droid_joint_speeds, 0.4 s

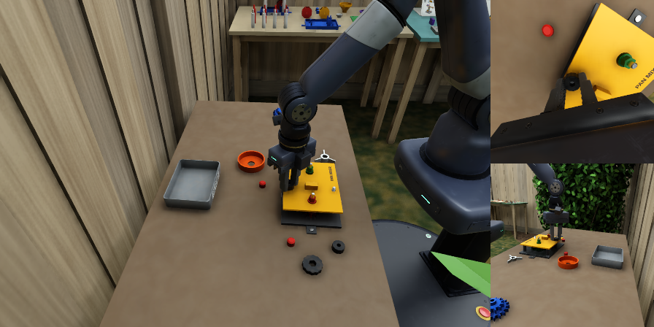R joints 1 42 96 0 42 -120, 487 -10 62, 0 0 -100, -87 -49 0, 25. Torso joints 449. Base. Camera 671 557 617, -10 -76 -64, -99 14 -2

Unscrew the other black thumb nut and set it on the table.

[0.00, 0.00, 0.00, 0.00, 0.00, -1.69, 1.00, 0.000, 0.000, 0.000, 0.000]
